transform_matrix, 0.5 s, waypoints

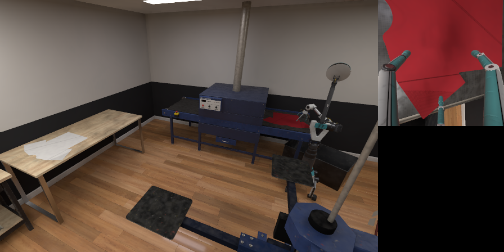R 691 173 955, 31 25 -92, 85 -50 15, 175, tips 0 -96 200, 83 48 200, -83 48 200. Base. Camera -2844 672 2251, 81 39 -44, 44 -90 0
matrix: 0.422 0.852 0.309 0.691 0.830 -0.500 0.247 0.173 0.365 0.152 -0.918 0.955; gripper: 0.175; thumb: 0.000 -0.096 0.200; index: 0.083 0.048 0.200; middle: -0.083 0.048 0.200
base: 0.000 0.000 0.000

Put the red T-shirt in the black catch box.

matrix: 0.418 0.861 0.289 0.742 0.858 -0.479 0.187 0.233 0.300 0.170 -0.939 0.883
